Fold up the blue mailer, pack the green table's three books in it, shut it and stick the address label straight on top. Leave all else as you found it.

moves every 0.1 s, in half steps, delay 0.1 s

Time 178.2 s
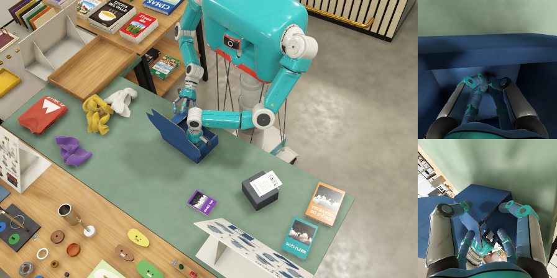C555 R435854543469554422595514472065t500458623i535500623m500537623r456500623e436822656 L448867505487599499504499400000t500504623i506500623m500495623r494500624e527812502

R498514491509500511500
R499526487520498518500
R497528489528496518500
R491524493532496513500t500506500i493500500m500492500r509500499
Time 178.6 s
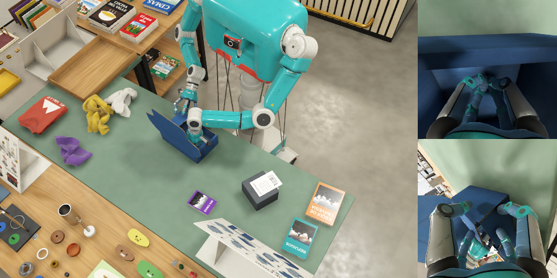C555 R436856543466558426594522474060t500459623i531500621m500532621r456500623e436823653 L448867505487599498504499400000t500504623i506500623m500495623r494500624e527812502

R489520495535496508500m500492499r509500499
R488516497535496501500i495500500r509500499
R486512498537496496500t500504499i495500500m500492499r508500499
R485508500535496493500t500505499i495500499m500491499r508500499
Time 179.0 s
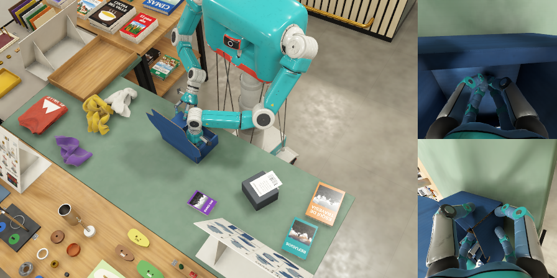C555 R435860543465572440593532485051t500464623i525500621m500528621r461500622e432822644 L448867505487599499504499400000t500504623i506500623m500495623r494500624e527812502

R487504503531496492500i496500500
R489504503529496492500i498500500
R488504505525498492500
R488504505518500495500
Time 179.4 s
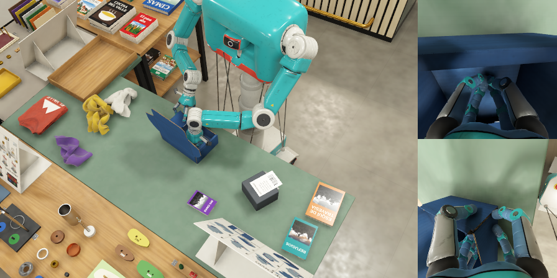C555 R435861543472586456596529495040t500468622i519500620m500521621r464500622e427820636 L448867505486599499504499400000t500504623i506500623m500495623r494500624e527812502

R490504507516500496500
R492502506514498496500
R495500505509500496500r506500499
R496500505509500498500
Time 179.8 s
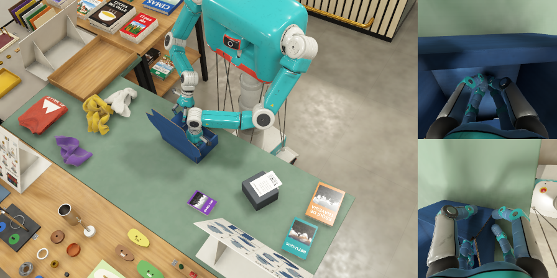C555 R434862545476591466597525499038t500469622i520500620m500520621r464500622e425818632 L448867505487599499504499400000t500504623i506500623m500495623r494500624e527812502

R496500505509500498500
R497502503507500498500t500503500i497500500m500497500r509500499
R497502503507500498500
R496502505507500498500t500503500i497500500m500497500r509500499
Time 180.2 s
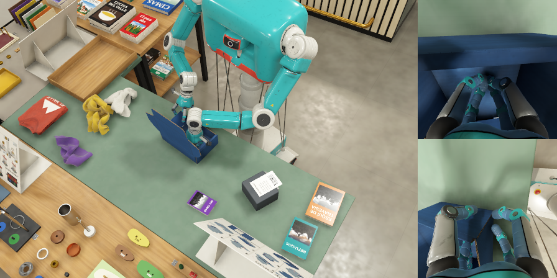C555 R434862545477593470597524500037t500469622i519500620m500519621r464500622e425818631 L448867505487599499504499400000t500504623i506500623m500495623r494500624e527812502

hold
hold
hold
Rm500499500
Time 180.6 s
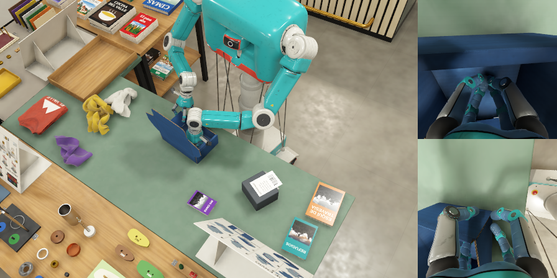C555 R434862546478594472597523501032t500472622i517500620m500517621r464500623e425818630 L448867505487599499504499400000t500504623i506500623m500495623r494500624e527812502

hold
hold
hold
hold
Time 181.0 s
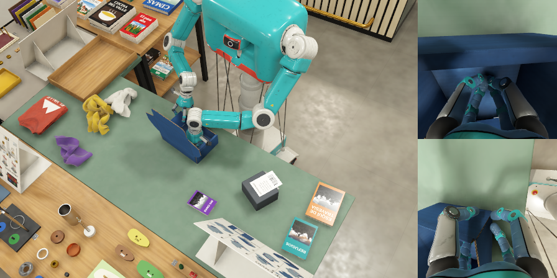C555 R434862546478594472597523501031t500472622i517500620m500516620r464500623e425818630 L448867505487599499504499400000t500504623i506500623m500495623r494500624e527812502

hold
hold
L506482502
L503438503
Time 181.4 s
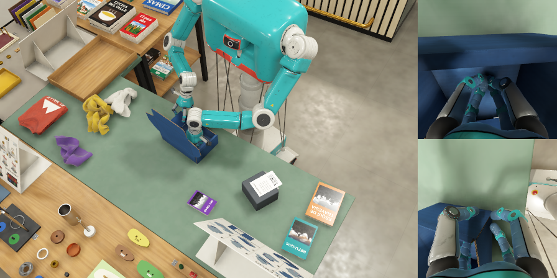C555 R434862546478594472597523501031t500472622i517500620m500516620r464500623e425818630 L448867505487599499504499400000t500504623i506500623m500495623r494500624e527812502

Rt500503499i496500499m500497499r509500498 L498402501e491486487
Rt500504499i495500499m500496499r509500498 L498398506501500502500
Rt500506499i494500498m500494498r510500498 L484418520507502510500
R500498500t500507499i494500498m500494498r511500497 L466446532515502519500
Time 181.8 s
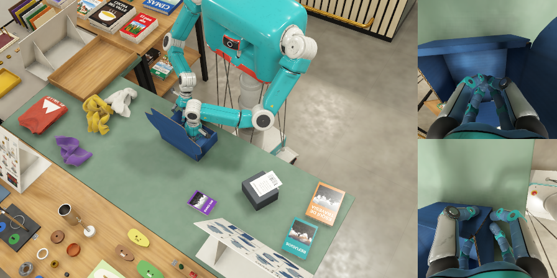C555 R433863546478594473597523501029t500472622i514500620m500514620r471500622e424818630 L449850506487599500504500400000t500504623i506500623m500495623r494500624e526810500

Rt500508498i494500498m500493497r512500497 L458474540520502524500
Rt500509497i494500497m500491496r513500495 L457490544522504527500
Rt500510497i493500497m500490496r514500496 L456496546521504529500t500477483i469500475m500531474r532500473
Rt500510496i492500496m500490495r515500495 L454498547521504529500t500484489i478500484m500523483r523500483
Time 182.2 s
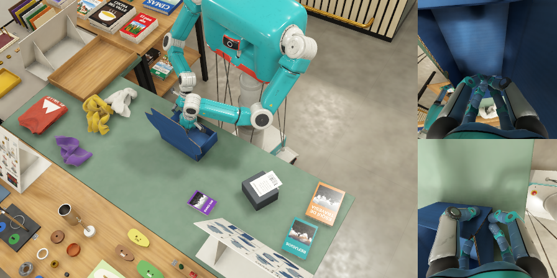C555 R433863546478594473597523501026t500473622i510500619m500512620r473500622e424818630 L440843514471595514500514401000t500504623i506500623m500495623r494500624e525811502

Rt500511496i492500496m500490495r515500495 L454500547521504529500t500491494i487500492m500513491r514500491
Rt500512495i491500495m500489493r516500493 L454500547521504529500t500496498i495500498m500505497r506500497
Rt500513495i491500495r516500493 L451512549518504524500
Rt500514494i490500494m500489493r517500492 L452522547514502518500i495500497r506500496
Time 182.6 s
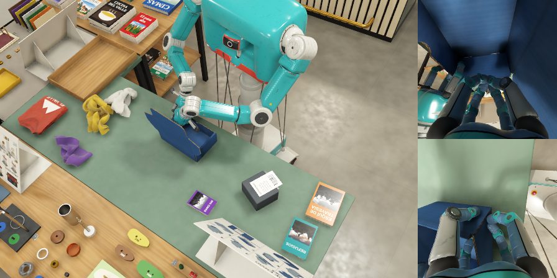C555 R433863546478594473597523501022t500474622i508500618m500509619r476500622e424817630 L429843525452583529493529405000t500506624i507500624m500494623r493500624e525814508

Rt500514494i490500494m500489493r517500492 L471516531507500512500t500495497
Rt500515494i489500493m500488493r518500492 L492504512503500505500
Rt500516493i489500492m500488492r518500491
Ri489500492m500488492r518500491
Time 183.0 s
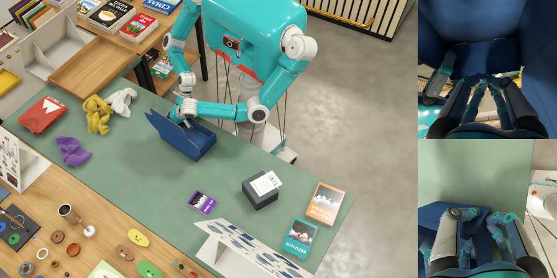C555 R433863546478594473597523501019t500475622i507500618m500507618r479500621e424817630 L422846532445576535489535407000t500506624i508500624m500494624r492500624e523814513

Rt500514493i490500493m500489493r515500492
hold
Rt500514494
Lt500496497
Lr506500497
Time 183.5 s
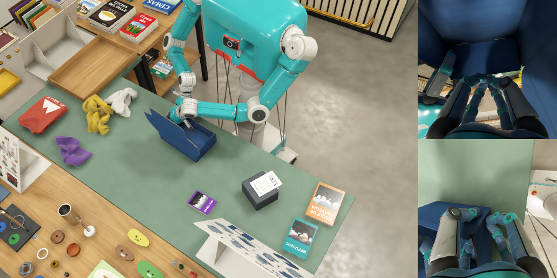C555 R433863546478594473597523501019t500475622i506500617m500507618r479500621e424817630 L422846532445576535489535407000t500506624i508500624m500494624r492500624e523814513

L501496502
Li495500497
hold
L502498501
hold
L495496503500498500500
